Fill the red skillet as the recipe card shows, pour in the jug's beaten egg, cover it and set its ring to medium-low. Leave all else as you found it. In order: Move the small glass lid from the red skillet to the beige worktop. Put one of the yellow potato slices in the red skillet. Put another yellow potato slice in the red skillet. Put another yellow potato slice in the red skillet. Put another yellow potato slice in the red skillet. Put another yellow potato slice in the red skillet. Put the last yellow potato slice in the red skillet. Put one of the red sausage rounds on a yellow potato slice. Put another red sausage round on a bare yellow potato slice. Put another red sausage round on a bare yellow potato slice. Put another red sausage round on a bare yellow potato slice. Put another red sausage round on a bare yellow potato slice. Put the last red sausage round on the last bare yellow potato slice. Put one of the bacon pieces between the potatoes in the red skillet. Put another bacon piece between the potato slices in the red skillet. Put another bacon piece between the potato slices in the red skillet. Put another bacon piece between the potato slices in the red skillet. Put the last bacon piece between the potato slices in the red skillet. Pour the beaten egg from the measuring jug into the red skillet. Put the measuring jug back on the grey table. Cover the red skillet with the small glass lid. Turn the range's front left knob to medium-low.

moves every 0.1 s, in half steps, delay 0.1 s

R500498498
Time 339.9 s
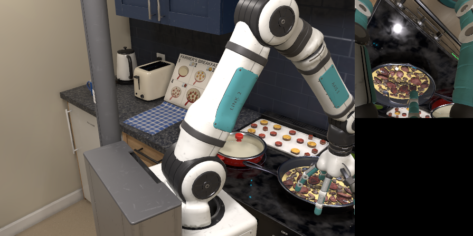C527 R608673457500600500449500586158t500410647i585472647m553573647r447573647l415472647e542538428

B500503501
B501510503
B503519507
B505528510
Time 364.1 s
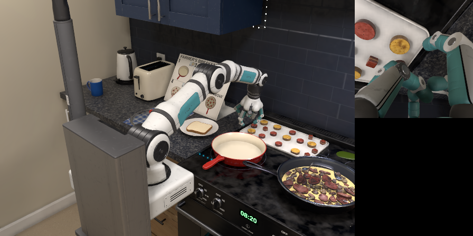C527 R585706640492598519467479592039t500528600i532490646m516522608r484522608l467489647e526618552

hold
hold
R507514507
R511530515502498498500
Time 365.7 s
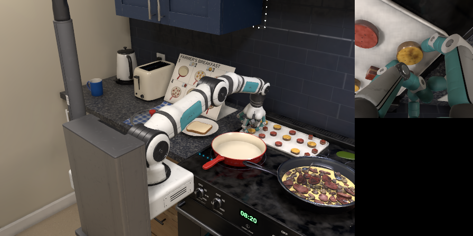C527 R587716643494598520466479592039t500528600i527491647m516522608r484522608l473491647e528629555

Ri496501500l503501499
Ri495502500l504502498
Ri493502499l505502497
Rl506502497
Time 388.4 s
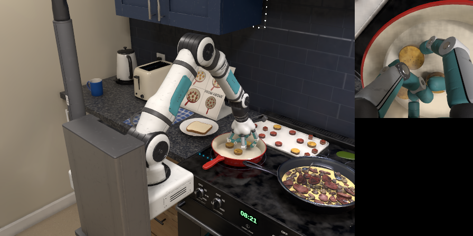C527 R574715603521596518426528439039t500528600i526492647m516522608r484522608l475492647e513584536

R500508496
hold
hold
Ri507498500l491497500
Ri508497499l493498499
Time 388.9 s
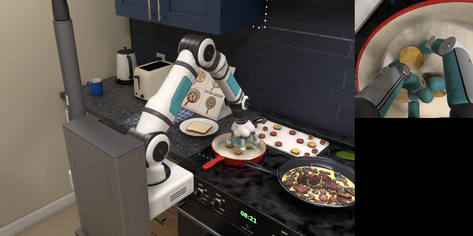C527 R574717603521596518426528439039t500528600i526492647m516522608r484522608l475492647e514585537

Ri508497499l493498498
Ri505498500l494498500
Ri501500501l497499501
Rl499500501
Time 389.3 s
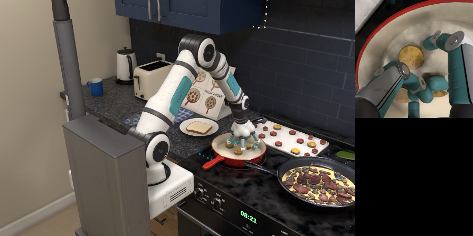C527 R574717603521596518426528439039t500528600i534489647m516522608r484522608l466489646e514585537

R500498498l501500501
Ri499500500
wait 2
R500466496
R500434498500504500500
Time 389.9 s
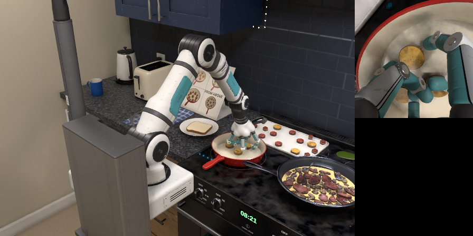C527 R574714603521596518426528439039t500528600i533489647m516522608r484522608l467489647e513583536

R504430498498524504500
R508446499495546510500
R518460502495556512500
R526470500495560510500
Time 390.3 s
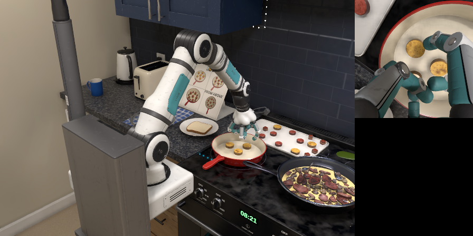C527 R576702604520598509410522463039t500528600i533489647m516522608r484522608l467489647e511581534

R532480495495560512500
R534490495497558512500
R536496495499558510500
R536498495501558510500
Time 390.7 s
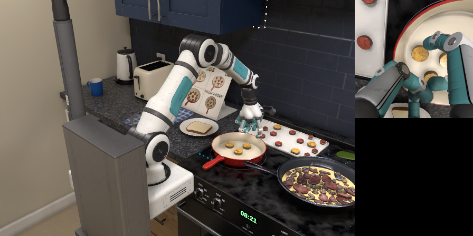C527 R583699603514599500401514501039t500528600i533489647m516522608r484522608l467489647e515585537

R536498495503558510500
R536498493505558510500
R536498493505560510500
R536498493505560508500
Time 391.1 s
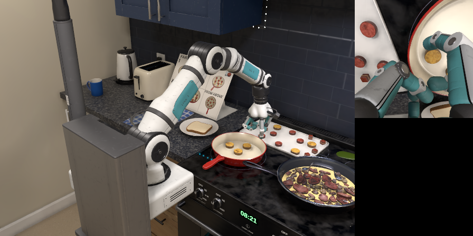C527 R591699602504600498414504551039t500528600i533489647m516522608r484522608l467489647e523593538

R536498493504558506500
R536498493504558506500
R535498491506558503500
R535500491506560501500
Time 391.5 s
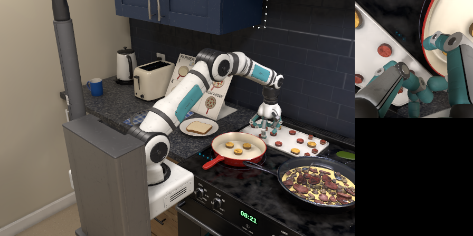C527 R599699601499600501445499584039t500528600i533489647m516522608r484522608l467489647e528599538

R535500491504560502500
R535500491504558502500
R535498491504558502500
R535500491504560500500
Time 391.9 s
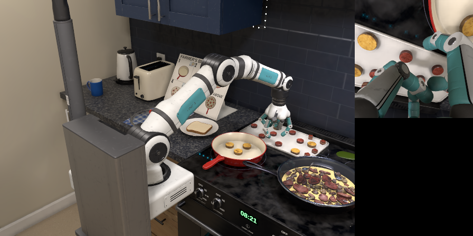C527 R606700600499600504482496598039t500528600i533489647m516522608r484522608l467489647e532602537

R537502489504560500500
R537506487504560500500
R537506489502560500500
R537508489500558500500
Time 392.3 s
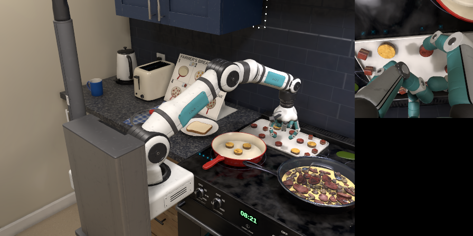C527 R616701598501600506534494594039t500528600i533489647m516522608r484522608l467489647e536608536

R537512487500558498500
R539516487502560498500
R539518487502560498500
R539518487500556500500
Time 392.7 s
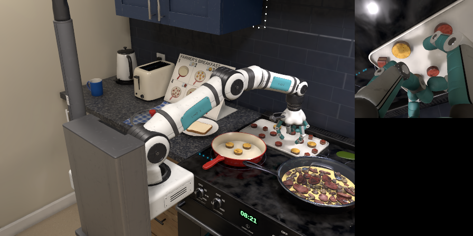C527 R625705596505600505572493569039t500528600i533489647m516522608r484522608l467489647e541616536

R523510490500534500500
hold
R498496498
hold
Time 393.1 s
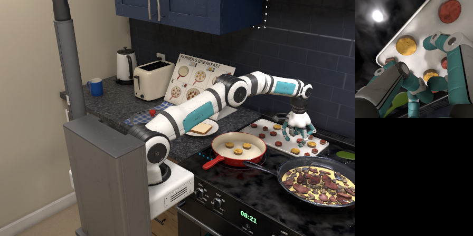C527 R628706594505600504582493557039t500528600i533489647m516522608r484522608l467489647e542620536

R500500498
R505514494
R509528487
R507532489
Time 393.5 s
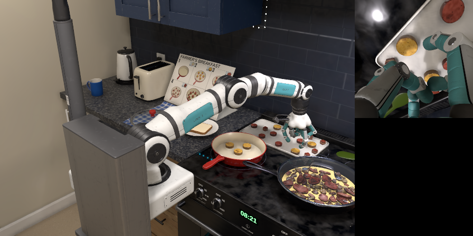C527 R629710593505600504582493557039t500528600i533489647m516522608r484522608l467489647e543623536

R503528494
R500526496500500498500
R500520496
R498508498
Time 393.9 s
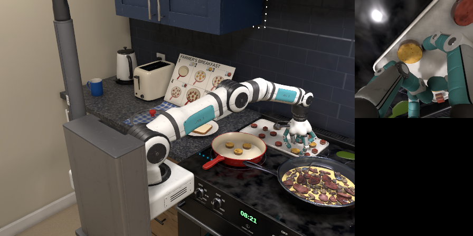C527 R630716593506600504582493557039t500528600i533489647m516522608r484522608l467489647e544626536

hold
R498498498
hold
Ri492503500l508503500
hold
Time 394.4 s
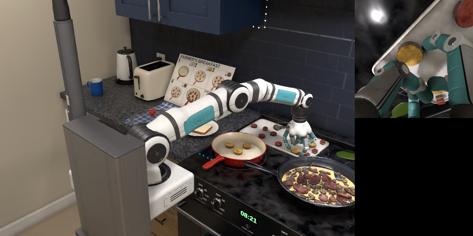C527 R630716593506600504582493557039t500528600i532490647m516522608r484522608l468490647e544626536

hold
hold
Ri497500500l503500499
Ri496500499l504500499
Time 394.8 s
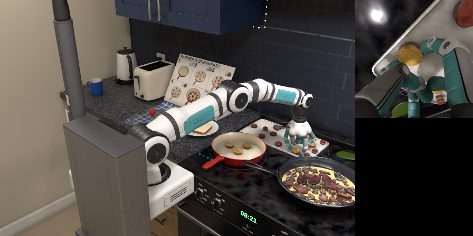C527 R630716593506600504582493557039t500528600i526492647m516522608r484522608l474492647e544626536

Ri495500499l506500498
Ri494500498l507501498
Ri493501497l507501497
Rl508501497
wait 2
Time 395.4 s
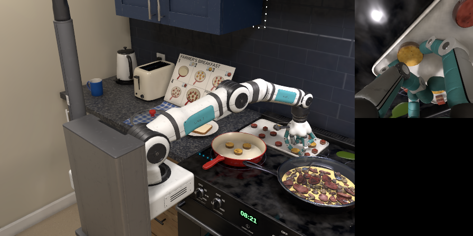C527 R630716593506600504582493557039t500528600i526492647m516522608r484522608l475492647e544626536

R498466498
R496434498502502500500
R486416497502506500500
R469420495500508502500
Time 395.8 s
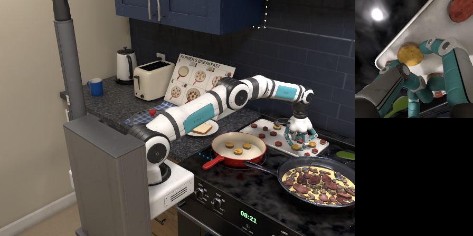C527 R630707593506600505582492556039t500528600i526492647m516522608r484522608l475492647e542618535

R444444497500508500500
R421474497500510500500
R407490496498510500500
R403496496498510502500
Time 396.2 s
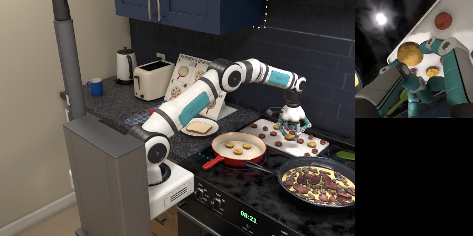C527 R616697592507600504586492550039t500528600i526492647m516522608r484522608l475492647e532598533

R401498494500512502500
R403498494500512502500
R403498494500512500500
R403498496500512500500
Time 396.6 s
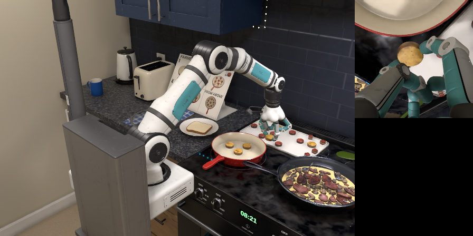C527 R594697592507600503590492542039t500528600i526492647m516522608r484522608l475492647e520585530

R401498496500512502500
R401498494500512502500
R403498494500512502500
R405498494500512502500
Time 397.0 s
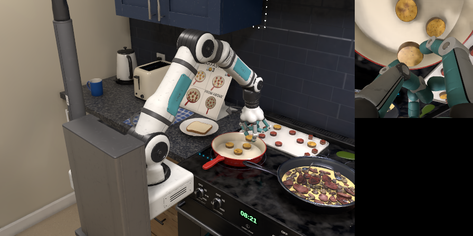C527 R572697591507600503594492533039t500528600i526492647m516522608r484522608l475492647e509576528

R409500496500510502500
R417502495500508502500
R435516495
R458530498500504500500
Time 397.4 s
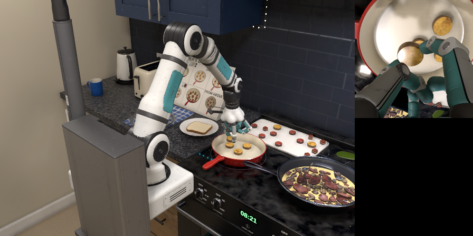C527 R553698591507600503596492527039t500528600i526492647m516522608r484522608l475492647e500571526

R480526498
R494510497500500502500
hold
hold
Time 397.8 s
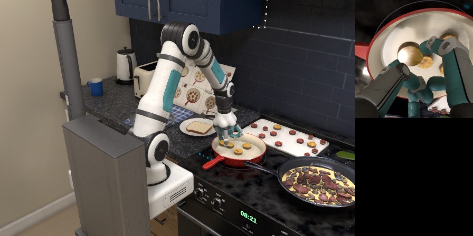C527 R549703591507600502596493525039t500528600i526492647m516522608r484522608l475492647e500572528

R500514498
R502532498
R502536498
R500532498
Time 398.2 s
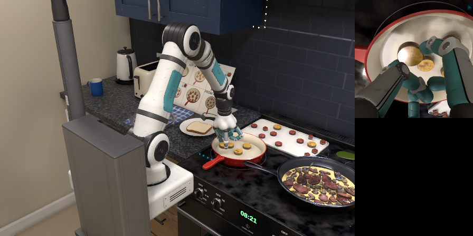C527 R549707591506600502596493525039t500528600i526492647m516522608r484522608l475492647e502573529

R500528496
R500524496
R500518498
R500516498
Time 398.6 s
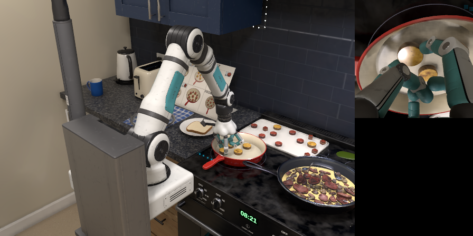C527 R549714590506600502596493525039t500528600i526492647m516522608r484522608l475492647e504577533

hold
hold
hold
hold
